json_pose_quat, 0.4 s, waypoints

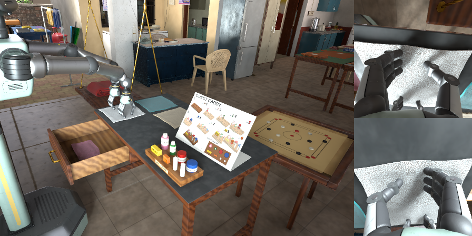R 665 -43 820, -2 -1 -100, -100 1 2, 45, tips 0 -32 145, 23 31 147, 0 31 147, -23 31 147. L 664 130 820, -1 0 -100, 100 0 -1, 46, tips 0 33 145, 23 -30 147, 0 -31 146, -23 -30 146. Base. Camera -11 -1450 1565, 56 70 -45, 79 -61 4
{"right": {"position": [0.665, -0.043, 0.820], "rotation": [0.011, 0.704, -0.710, -0.004], "gripper": 0.045, "thumb": [0.000, -0.032, 0.145], "index": [0.023, 0.031, 0.147], "middle": [0.000, 0.031, 0.147], "ring": [-0.023, 0.031, 0.147]}, "left": {"position": [0.664, 0.130, 0.820], "rotation": [0.005, -0.707, -0.707, 0.005], "gripper": 0.046, "thumb": [0.000, 0.033, 0.145], "index": [0.023, -0.030, 0.147], "middle": [0.000, -0.031, 0.146], "ring": [-0.023, -0.030, 0.146]}, "base": [0.000, 0.000, 0.000]}

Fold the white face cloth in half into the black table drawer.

{"right": {"position": [0.665, -0.043, 0.817], "rotation": [0.012, 0.705, -0.709, -0.005], "gripper": 0.026, "thumb": [0.000, -0.028, 0.145], "index": [0.023, 0.024, 0.147], "middle": [0.000, 0.026, 0.147], "ring": [-0.023, 0.026, 0.147]}, "left": {"position": [0.664, 0.130, 0.817], "rotation": [0.006, -0.708, -0.706, 0.007], "gripper": 0.027, "thumb": [0.000, 0.029, 0.145], "index": [0.023, -0.027, 0.147], "middle": [0.000, -0.026, 0.146], "ring": [-0.023, -0.027, 0.146]}}
